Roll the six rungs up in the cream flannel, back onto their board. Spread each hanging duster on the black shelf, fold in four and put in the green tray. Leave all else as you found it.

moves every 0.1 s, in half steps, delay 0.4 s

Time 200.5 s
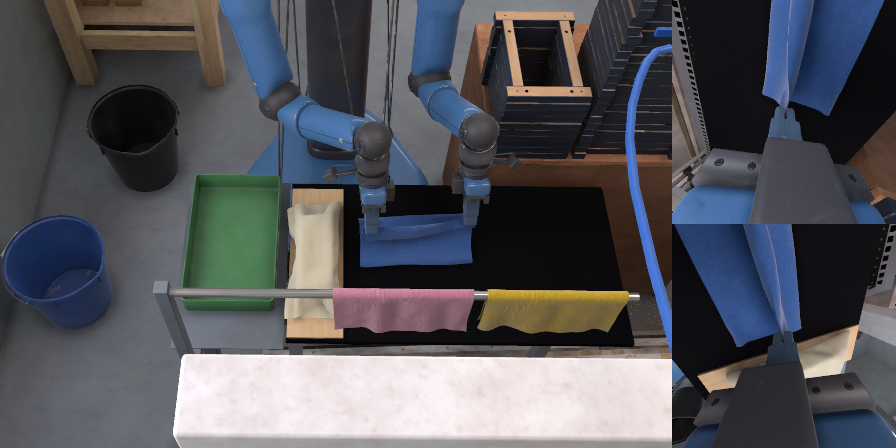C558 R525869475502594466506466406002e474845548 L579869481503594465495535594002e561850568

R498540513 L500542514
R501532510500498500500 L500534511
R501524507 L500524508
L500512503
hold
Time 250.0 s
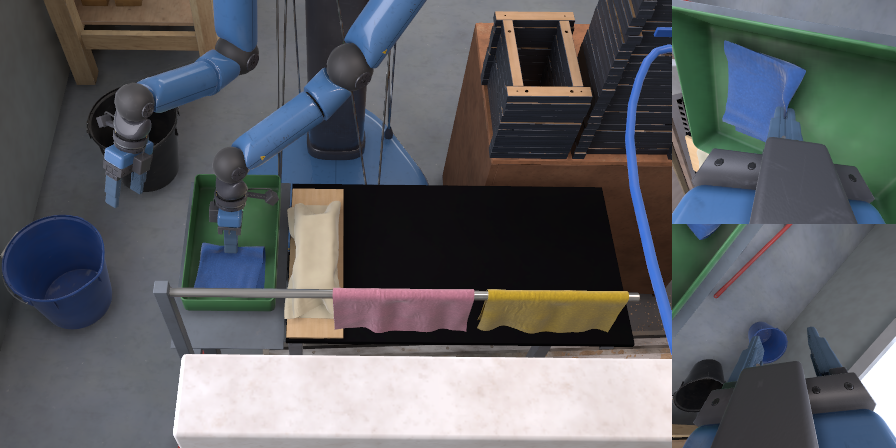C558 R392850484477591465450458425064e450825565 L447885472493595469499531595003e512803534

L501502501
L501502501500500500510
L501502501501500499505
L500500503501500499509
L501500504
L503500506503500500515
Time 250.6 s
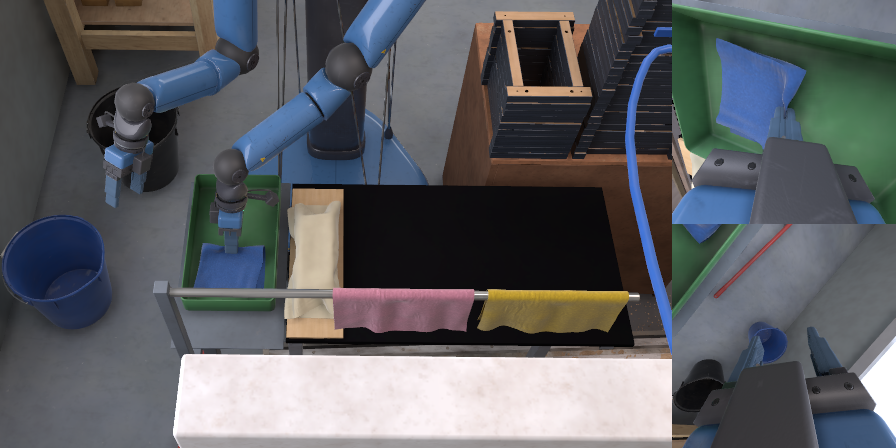C558 R392850484477591465450458425064e450825565 L447886472493595470499530595003e512802533

L500498506
L500496506503500500506
L500496506
L501496504503502500506
L501496504
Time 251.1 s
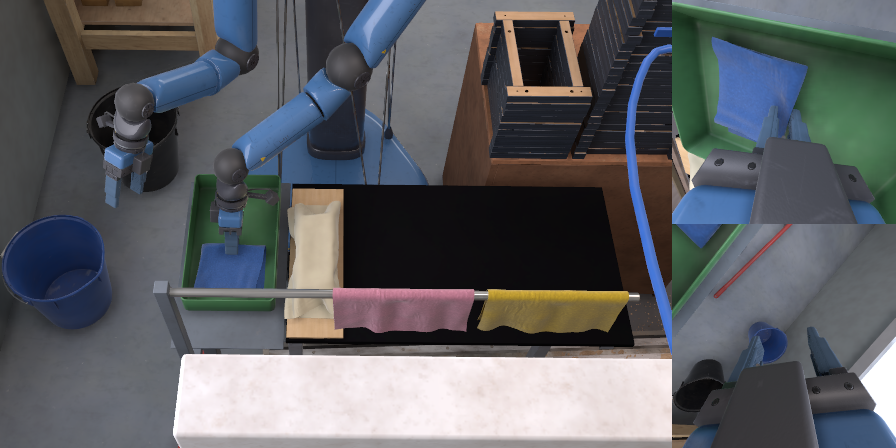C558 R392850484477591465450458425064e450825565 L447886473493596472499528596018e512803534

L501494504
L501488504503500500500
L501480501
L501470501
L503462503
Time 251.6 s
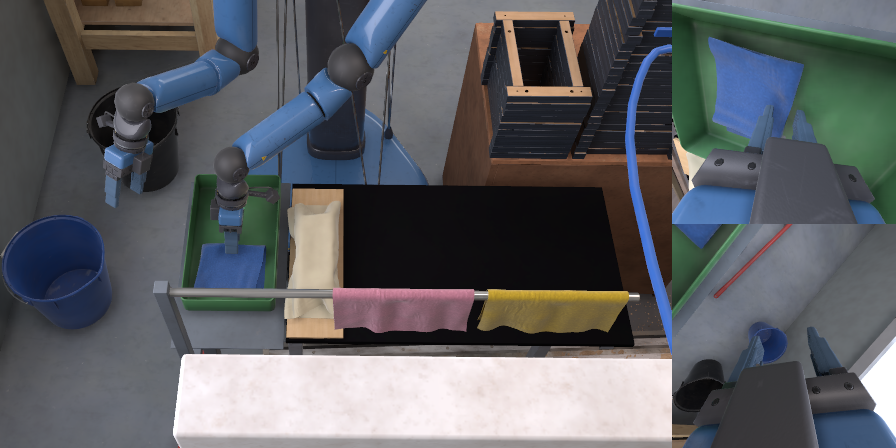C558 R392850484477591465450458425064e450825565 L447886475493596474500527596030e513803534

L504456502503500500500
L506454500503500500503
L509450497500500500500
L516448496497502497505
L529444489494506497500
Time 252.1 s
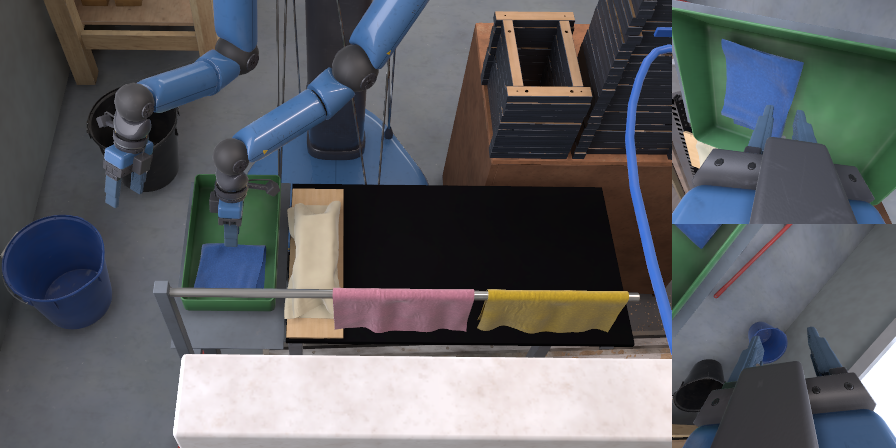C558 R392850484477591465450458425064e450825565 L448878475493597475500525597030e515806536

L540438484493508498508
R506496495499498501500 L552438479492510497500
R513492488497496503500 L557440476489510497503
R520490481493494504500 L560448476489508497500
R526486472491492505500 L564456478489506497503
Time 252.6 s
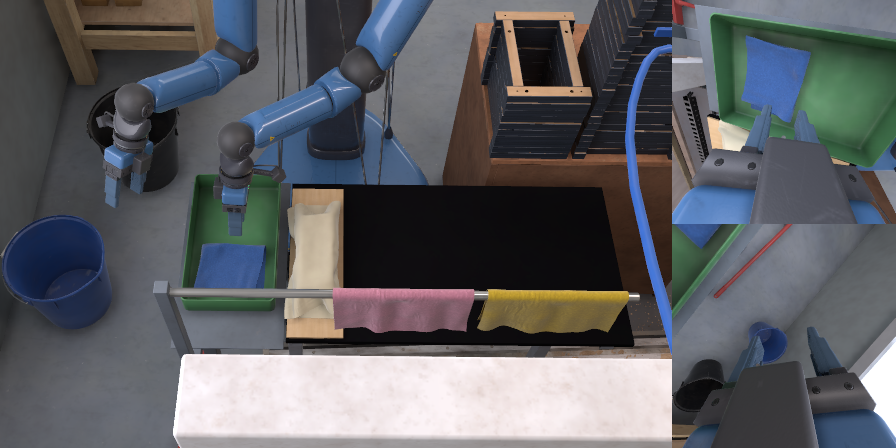C558 R392850484477591465450458425064e450825565 L453863474493596473503527596038e520809538

R532482467490490507500 L571464476487504498500
R539480460487488507500 L578466475486504500503
R546478459484486507500 L587468473483504500500
R549478456484484507500 L593470473483504500503
R554476455484482507500 L596472473483504500500
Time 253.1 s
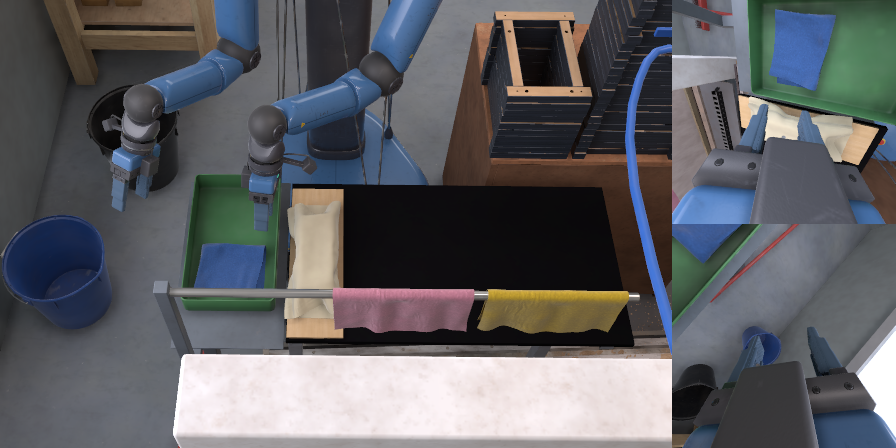C558 R397848478475588459455452424064e451825566 L469848467492593464511537592044e529815540

R555476453483482508500 L597474472482502501503
R556478458481484507500 L594478471482502501500
R556480461483484505500 L587480473482502501500
R558482465483482505500 L580482474480500502500
R563484468484482504500 L576484475479498504504
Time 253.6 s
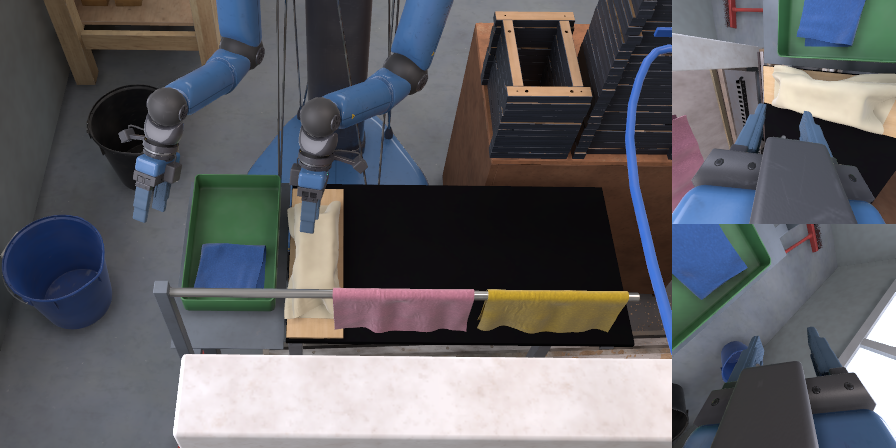C558 R411842466477579444470439427064e452825568 L494840460490586450514551585053e543821546

R574482468482482504500 L574484474476498504500
R586480466479478504500 L576482472474496502500
R596482467477476502500 L576484472473494504500
R604482467477474502500 L576484472472492505500
R608482466479474501500 L576484472470492503500
